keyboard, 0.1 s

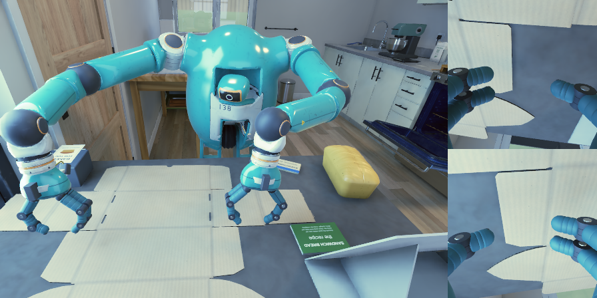R -346 437 369, 12 97 -19, 99 -10 9, 56, tips 0 -37 134, 12 36 135, -12 36 135. L 82 430 404, -11 97 -22, 99 12 5, 55, tips 0 37 134, 12 -36 136, -12 -36 136. Base. Camera 498, 2 50 86, 100 -4 0

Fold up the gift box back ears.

R> d1 f14 x1 L> d1 f14
